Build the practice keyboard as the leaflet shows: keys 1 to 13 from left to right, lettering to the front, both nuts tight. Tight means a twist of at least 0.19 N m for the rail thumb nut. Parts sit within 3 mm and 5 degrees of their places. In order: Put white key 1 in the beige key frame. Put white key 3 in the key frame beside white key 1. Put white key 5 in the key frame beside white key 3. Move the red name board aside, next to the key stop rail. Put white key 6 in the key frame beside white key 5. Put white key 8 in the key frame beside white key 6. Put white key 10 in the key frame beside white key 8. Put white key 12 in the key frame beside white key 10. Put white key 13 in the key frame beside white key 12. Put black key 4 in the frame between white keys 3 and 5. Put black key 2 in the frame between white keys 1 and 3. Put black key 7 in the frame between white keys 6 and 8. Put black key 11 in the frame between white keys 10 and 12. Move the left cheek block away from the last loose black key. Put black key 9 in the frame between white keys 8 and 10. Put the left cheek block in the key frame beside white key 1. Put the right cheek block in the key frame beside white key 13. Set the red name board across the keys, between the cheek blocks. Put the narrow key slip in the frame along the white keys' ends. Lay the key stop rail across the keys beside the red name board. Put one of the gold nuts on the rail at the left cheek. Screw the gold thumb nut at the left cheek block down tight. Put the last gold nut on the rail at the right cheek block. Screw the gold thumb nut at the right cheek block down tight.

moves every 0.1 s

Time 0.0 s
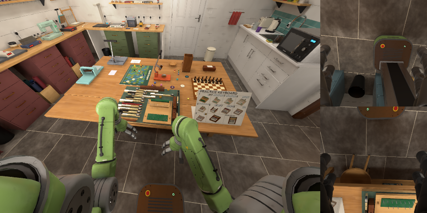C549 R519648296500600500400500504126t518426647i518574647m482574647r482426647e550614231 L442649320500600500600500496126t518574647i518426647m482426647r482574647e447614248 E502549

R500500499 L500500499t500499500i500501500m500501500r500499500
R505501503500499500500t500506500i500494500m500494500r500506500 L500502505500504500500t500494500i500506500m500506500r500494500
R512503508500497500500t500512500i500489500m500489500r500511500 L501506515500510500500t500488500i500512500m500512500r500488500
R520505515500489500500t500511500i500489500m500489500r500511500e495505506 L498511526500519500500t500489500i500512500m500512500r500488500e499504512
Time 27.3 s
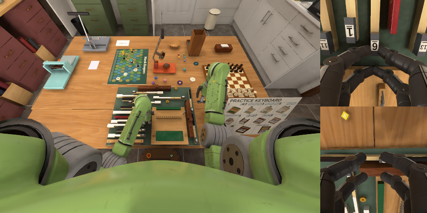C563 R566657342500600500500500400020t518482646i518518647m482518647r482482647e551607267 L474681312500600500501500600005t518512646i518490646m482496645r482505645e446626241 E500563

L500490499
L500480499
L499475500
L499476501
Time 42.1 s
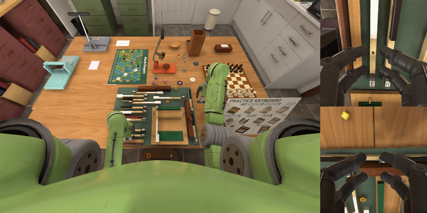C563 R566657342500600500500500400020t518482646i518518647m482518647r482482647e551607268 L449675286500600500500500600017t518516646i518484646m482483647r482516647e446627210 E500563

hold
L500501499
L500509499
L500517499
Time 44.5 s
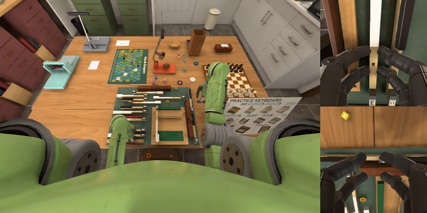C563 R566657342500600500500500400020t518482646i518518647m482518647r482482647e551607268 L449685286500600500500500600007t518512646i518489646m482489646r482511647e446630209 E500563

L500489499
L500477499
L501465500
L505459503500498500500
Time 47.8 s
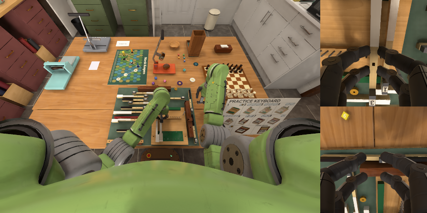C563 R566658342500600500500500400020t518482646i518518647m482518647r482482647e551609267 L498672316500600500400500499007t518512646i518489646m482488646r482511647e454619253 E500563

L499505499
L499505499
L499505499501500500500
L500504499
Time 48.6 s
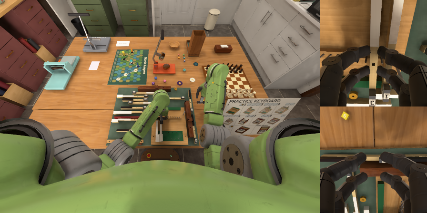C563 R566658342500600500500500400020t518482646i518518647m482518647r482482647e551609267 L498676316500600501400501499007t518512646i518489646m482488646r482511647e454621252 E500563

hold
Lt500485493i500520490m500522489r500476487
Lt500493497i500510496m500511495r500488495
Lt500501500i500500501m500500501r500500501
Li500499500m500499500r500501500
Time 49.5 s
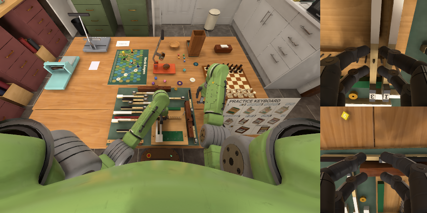C563 R566658342500600500500500400020t518482646i518518647m482518647r482482647e551609267 L498676316501600501400501499013t518515646i518486646m482486646r482514647e454621252 E500563

Lm500498500
Lt500501500r500502500
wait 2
L500498499m500499500
L500490499
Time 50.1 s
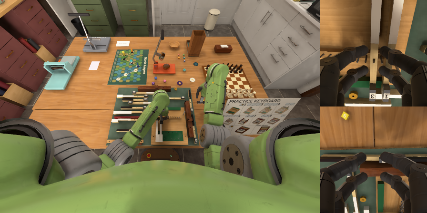C563 R566658342500600500500500400020t518482646i518518647m482518647r482482647e551609267 L498676316501600501400501499016t518516646i518484647m482484646r482517647e454621252 E500563

L499479499
L495468502
L488464506500501501500
L478474512500510501500
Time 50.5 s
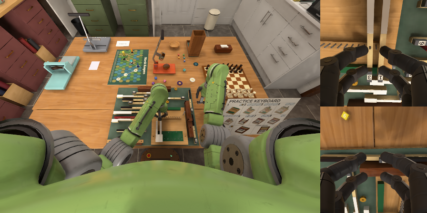C563 R566658342500600500500500400020t518482646i518518647m482518647r482482647e551609268 L496664317500600502400500500016t518516646i518484647m482483646r482517647e454616253 E500563

L469488517499519501500t500503500i500496500m500497500r500503500
L461497523499524501500t500507500i500493500m500493500r500507500
L455499526500525500500r500506500
L453500527500525500500
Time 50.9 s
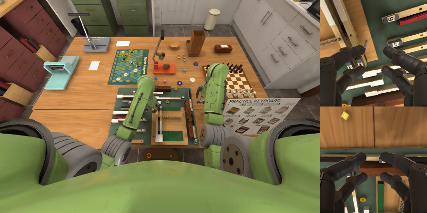C563 R566658342500600500500500400020t518482646i518518647m482518647r482482647e551609267 L478662327501600500406501535028t518523646i518478647m482478646r482522647e452617256 E500563

L453500527500525501500
L453499527500525501500
L453500527501524501500
L453500527501524501500
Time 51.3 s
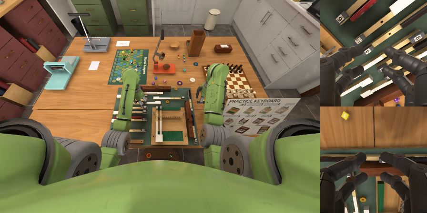C563 R566658342500600500500500400020t518482646i518518647m482518647r482482647e551609267 L459662339501600500424501565030t518523646i518477647m482477646r482523647e450619264 E500563

Re500499501 L453500527501525501500e491508527
L453499528501525501500
L453500528501525501500
L453499528501525501500
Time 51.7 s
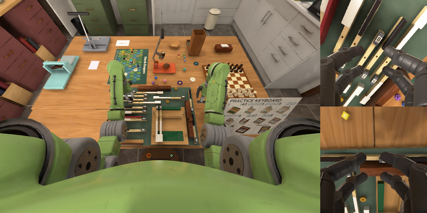C563 R566657342500600500500500400020t518482646i518518647m482518647r482482647e551607267 L439660351501600500453501588030t518523646i518477647m482477646r482523647e445619276 E500563

L453499527501525501500
L453499527501525501500
L455500526501524501500
L460504523501522501500
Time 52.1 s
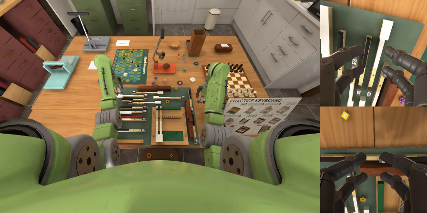C563 R566657342500600500500500400020t518482646i518518647m482518647r482482647e551607267 L420661362501600499486501599030t518523646i518477647m482477646r482523647e437617288 E500563

L468510519501518501500
L481520511501511501500
L492527504
L499527500
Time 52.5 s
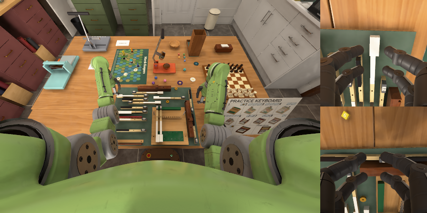C563 R567657341500600500500500400020t518482646i518518647m482518647r482482647e551607267 L413670366501600499500501600030t518523646i518477647m482477646r482523647e433618293 E500563

L501520500
L501510499
L501503499501500501500
hold
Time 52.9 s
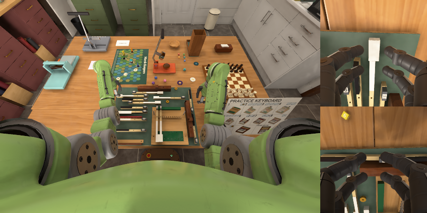C563 R566657342500600500500500400020t518482646i518518647m482518647r482482647e551607267 L413674366500600500500500600030t518523646i518477647m482477646r482523647e433620293 E500563

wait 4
L501499499
hold
hold
hold
L500508499
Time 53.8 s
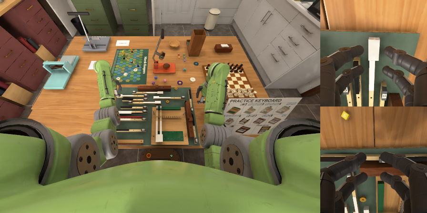C563 R566657342500600500500500400020t518482646i518518647m482518647r482482647e551607267 L413674367500600500500500600030t518523646i518477647m482477646r482523647e434620292 E500563

L500516499
L500519499
L500517500
L500515499
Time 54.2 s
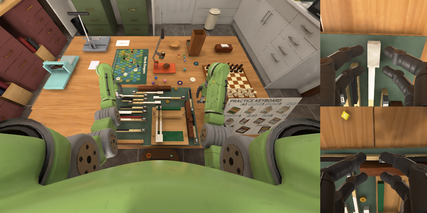C563 R566657342500600500500500400020t518482646i518518647m482518647r482482647e551607267 L413681367500600500500500600030t518523646i518477647m482477646r482523647e434622292 E500563

L500512499
L500507499
hold
hold
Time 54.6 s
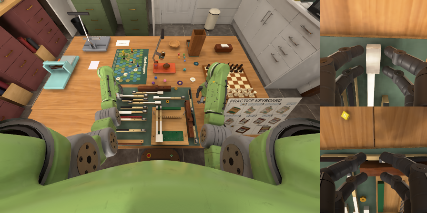C563 R566657342500600500500500400020t518482646i518518647m482518647r482482647e551607267 L413685367500600500500500600030t518523646i518477647m482477646r482523647e434622292 E500563

Lt500498500i500503500m500502500r500496500
Lt500496500i500505500m500504500r500494500
Lm500504500
Lt500496500i500505500m500504500r500494499
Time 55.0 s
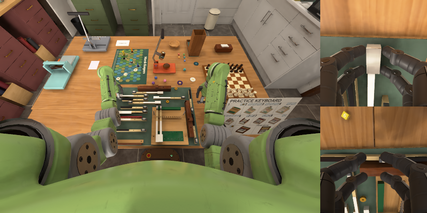C563 R566657342500600500500500400020t518482646i518518647m482518647r482482647e551607267 L413685367500600500500500600023t518520646i518481647m482480646r482518647e434622292 E500563

Lt500496500i500505500m500504500r500494499
Lt500496501i500501500m500504501r500499500
Lt500501500i500502499m500501500r500499499
Lt500492496i500514494m500513495r500486494
Lt500483492i500527487m500525488r500473487
Lt500477488i500534482m500532482r500465481
Lt500478490r500466482
Lm500531484
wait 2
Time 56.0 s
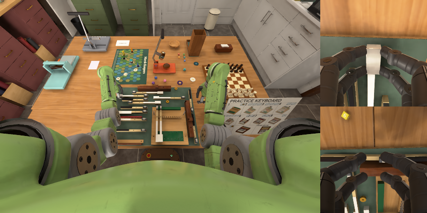C563 R566657342500600500500500400020t518482646i518518647m482518647r482482647e551607267 L413685367500600500500500600016t518516645i518484646m482484646r482516646e434622292 E500563

L500488499
L502477498
L507466493
L514463486500499499500
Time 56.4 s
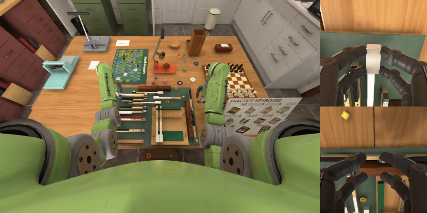C563 R567657341500600500500500400020t518482646i518518647m482518647r482482647e551607267 L414677365499600500500500600016t518516645i518484646m482483646r482515646e435622291 E500563

L522471478500491499500
L529483472499482499500
L535490466499479499500
L540490463499479499500
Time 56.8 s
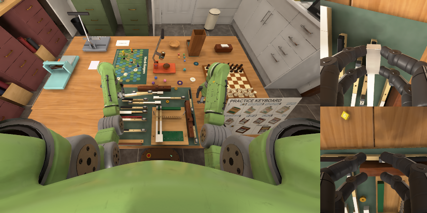C563 R566657342500600500500500400020t518482646i518518647m482518647r482482647e551607267 L425668355499600501480499598016t518516645i518484646m482483646r482515646e440624281 E500563

L541491460499479499500
L542491460499479498500
L542491460499479498500
L541491460500480498500
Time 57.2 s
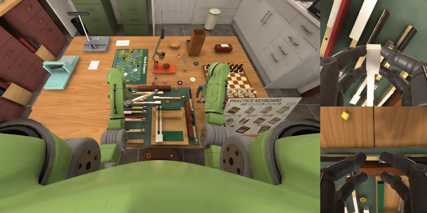C563 R566657342500600500500500400020t518482646i518518647m482518647r482482647e551607267 L442664339499600501452498588016t518516645i518484646m482483646r482515646e446624264 E500563

L541491460500480498500
L542491460499479498500
L541490461499479498500
L541490461499480498500
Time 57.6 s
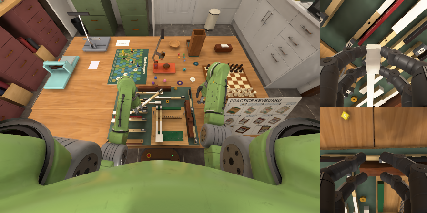C563 R566657342500600500500500400020t518482646i518518647m482518647r482482647e551607267 L459660323499600501428498570016t518516645i518484646m482483646r482515646e448620249 E500563

L542491460500480498500
L542491460500479499500
L541491460500479499500e491488481
L541490460500479498500e490493488
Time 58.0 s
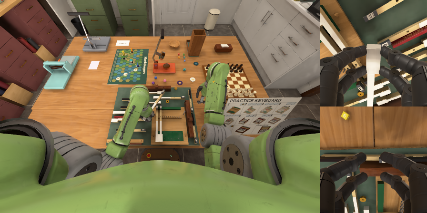C563 R566657342500600500500500400020t518482646i518518647m482518647r482482647e551608268 L476657307498600502411498546016t518516645i518484646m482483646r482515646e445615239 E500563

L541490460500480498500i500532484m500532483r500468483e491497494
L541491460499480498500e493498499
L542491460499479498500e496499504
L540492460500480498500e499499506
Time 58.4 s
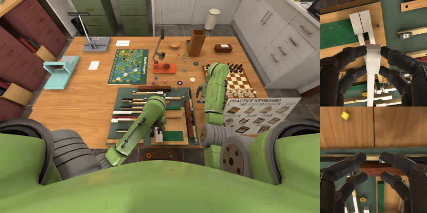C563 R566657342500600500500500400020t518482646i518518647m482518647r482482647e551608268 L491654293499600502402498522016t518516645i518484646m482483646r482515646e442614238 E500563

L534503466500483499500e500502506
Re500499500 L525516474499487499500e501508504
L514528486
L505533494500498499500
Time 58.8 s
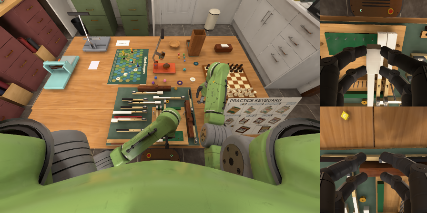C563 R566657342500600500500500400020t518482646i518518647m482518647r482482647e551607268 L504658281498600501400498500016t518516645i518484646m482483646r482515646e442616240 E500563

L501529498
L500521499
L500511499
hold
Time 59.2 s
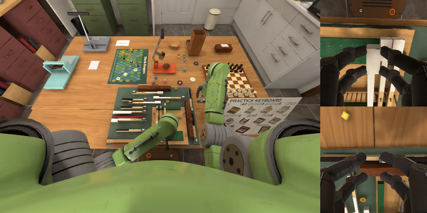C563 R566657342500600500500500400020t518482646i518518647m482518647r482482647e551607267 L504668280499600500400499500016t518516645i518484646m482483646r482515646e442621239 E500563

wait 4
L499499499
hold
L499500499
hold
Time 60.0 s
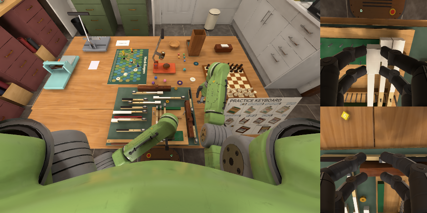C563 R566657342500600500500500400020t518482646i518518647m482518647r482482647e551607268 L504668280499600501400499500016t518516645i518484646m482483646r482515646e441621239 E500563

hold
hold
hold
L500501499502500499500
L500503498
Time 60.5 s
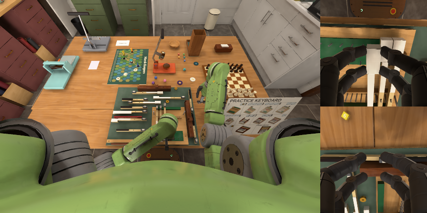C563 R566657342500600500500500400020t518482646i518518647m482518647r482482647e551607268 L504668280500600501400500500016t518516645i518484646m482483646r482515646e441622239 E500563

L499504498
L499504498501499500500
L500504499
L500505499
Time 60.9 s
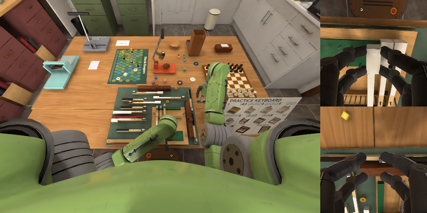C563 R566657342500600500500500400020t518482646i518518647m482518647r482482647e551607268 L504670280500600502400500499016t518516645i518484646m482483646r482515646e440623239 E500563

L500505499
L499505499
L499505499
L499505499
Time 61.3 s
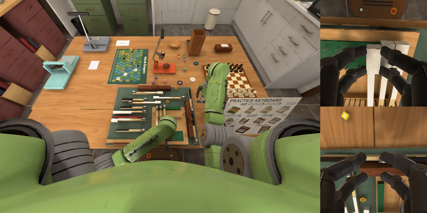C563 R566657342500600500500500400020t518482646i518518647m482518647r482482647e551607268 L504673280500600502400500499016t518516645i518484646m482483646r482515646e440623238 E500563

L500505499
L500505499m500532482
L499504499
hold
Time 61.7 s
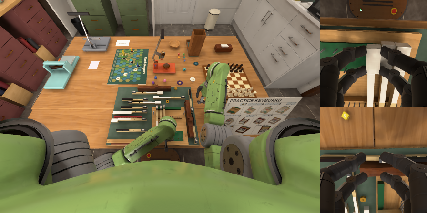C563 R566657342500600500500500400020t518482646i518518647m482518647r482482647e551607268 L504675280500600502400500499016t518516645i518484646m482483646r482515646e440624238 E500563

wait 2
L500500499500500500500t500489496i500517494m500518493r500483493
Lt500499500i500501500m500501500r500499500
Lt500501500i500499500m500499500r500501500
Lt500501500i500499500m500499500r500501500
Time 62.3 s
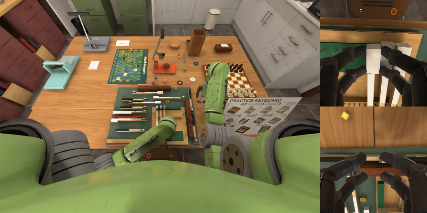C563 R566657342500600500500500400020t518482646i518518647m482518647r482482647e551607268 L504675280500600501400500499019t518517646i518482646m482481647r482517647e440624238 E500563

Lt500502499i500499499m500499499r500501499
Lr500501499
Lm500499499
Lr500501500
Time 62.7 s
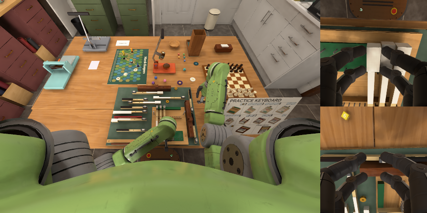C563 R566657342500600500500500400020t518482646i518518647m482518647r482482647e551607268 L504675280500600502400500499022t518519645i518481646m482480646r482518646e440624238 E500563

L500498499t500499500
L500496499
L499495499
L499495499
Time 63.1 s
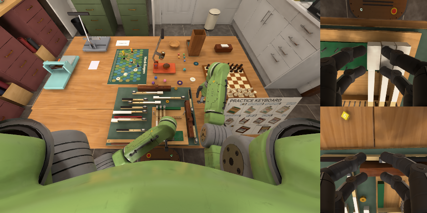C563 R566657342500600500500500400020t518482646i518518647m482518647r482482647e551607268 L504674280500600502400500499021t518518645i518481646m482480646r482519646e440624238 E500563

hold
L500498499t500501501i500499501m500500501r500502501
Lt500502501i500498501m500499501
Lt500503501r500502500
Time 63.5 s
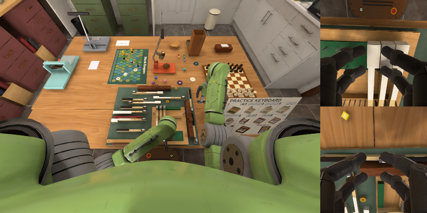C563 R566657342500600500500500400020t518482646i518518647m482518647r482482647e551607268 L504673280500600502400500499024t518520646i518480646m482479646r482520647e440624238 E500563

hold
L500498499i500499500r500501500
L500494499
L499493499
hold
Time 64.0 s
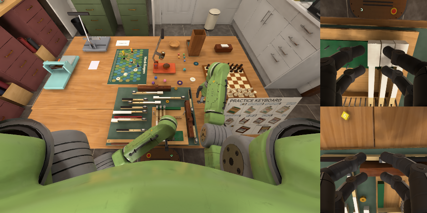C563 R566657342500600500500500400020t518482646i518518647m482518647r482482647e551607268 L504671280500600502400500499026t518521646i518479646m482479647r482521647e440623239 E500563

hold
hold
B499504500
B494514500
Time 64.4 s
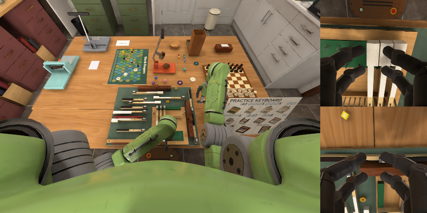C563 R566657342500600500500500400020t518482646i518518647m482518647r482482647e551607268 L503671280499600502400499499026t518521646i518479646m482479647r482521647e440623238 E500563

B488525500
B486528500
B490520500
hold
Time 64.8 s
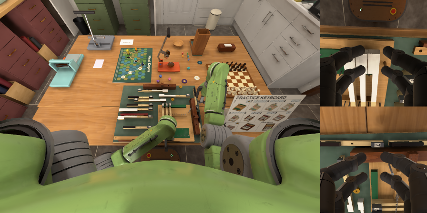C563 R567656342501600500500500400020t518482646i518518647m482518647r482482647e553607268 L504671280500600502400500499026t518521646i518479646m482479647r482521647e441623239 E500563

hold
hold
hold
hold
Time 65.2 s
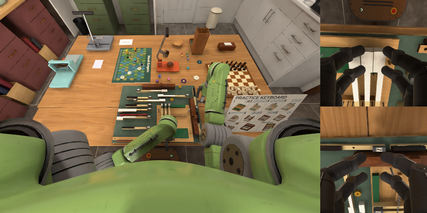C563 R566657342500600500500500400020t518482646i518518647m482518647r482482647e549607267 L503671280499600501400499499026t518521646i518479646m482479647r482521647e438623238 E500563

hold
hold
hold
hold
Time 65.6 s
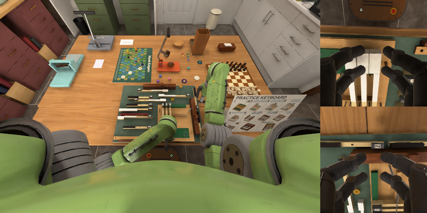C563 R567656342501600500500500400020t518482646i518518647m482518647r482482647e552607268 L504671280500600502400500499026t518521646i518479646m482479647r482521647e441623239 E500563

hold
L499492502
L494484505500499500500
L488485509500493500500
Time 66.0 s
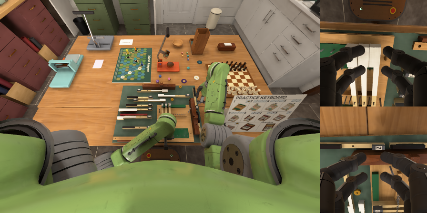C563 R566657342500600500500500400020t518482646i518518647m482518647r482482647e551607267 L502667282500600502400500497026t518521646i518479646m482479647r482521647e440621238 E500563

L482491514500486500500
L477496521500475500500
L472500527500467500500t500498500i500502500m500503500r500497500
L468502532500463500500t500496500i500505500m500505500r500495500
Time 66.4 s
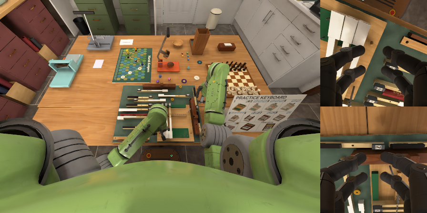C563 R566657342500600500500500400020t518482646i518518647m482518647r482482647e551607268 L492666292500600501408500460025t518520646i518479646m482480647r482520647e441619236 E500563

L464502534500462500500
L462502535501462500500t500499500i500501500m500501500r500498500
L462502535501462500500t500495498i500508497m500508497r500492497
L462502536501462501500t500499500i500501500m500501500r500499500e511501513
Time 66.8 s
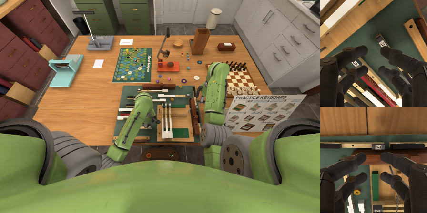C563 R566657342500600500500500400020t518482646i518518647m482518647r482482647e551607268 L477667307501600500443500418015t518516645i518485645m482486645r482514646e444618237 E500563

L463502536500463501500t500498500i500504499m500505499r500495499e510502518
L466502533501464501500t500495498i500508497m500508497r500491497e508501519
L471501528501466500500t500500501i500499501m500498501r500502501e505499518
L478501520501473500500
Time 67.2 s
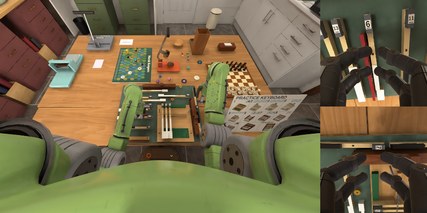C563 R566657342500600500500500400020t518482646i518518647m482518647r482482647e551607267 L463668319501600499490499401009t518514645i518489645m482489645r482511645e448618245 E500563

L485502514501482501500
L490506510i500497501
L492508507
L495506504501500500500
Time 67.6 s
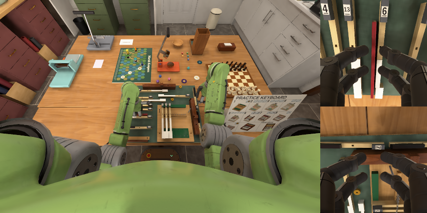C563 R566657342500600500500500400020t518482646i518518647m482518647r482482647e551607267 L459671324500600499501499400015t518516647i518485646m482484647r482516647e448619248 E500563

L499502501
hold
hold
hold
hold
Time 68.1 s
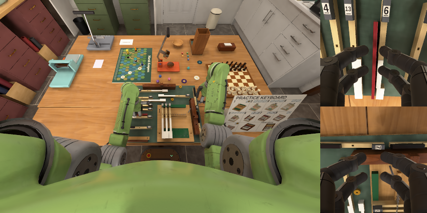C563 R566657342500600500500500400020t518482646i518518647m482518647r482482647e551607267 L459671324500600500501500400015t518516647i518484647m482484647r482516647e448619248 E500563

hold
L499500498
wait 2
L500499499
L500501499
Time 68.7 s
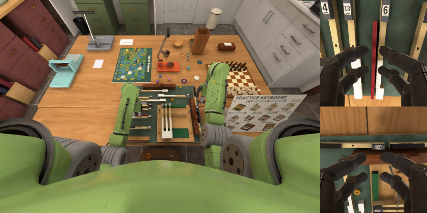C563 R566657342500600500500500400020t518482646i518518647m482518647r482482647e551607267 L459671324500600500501500400015t518516647i518484647m482484647r482516647e448619248 E500563

L500508499
L500516499
L500519499
L500518499
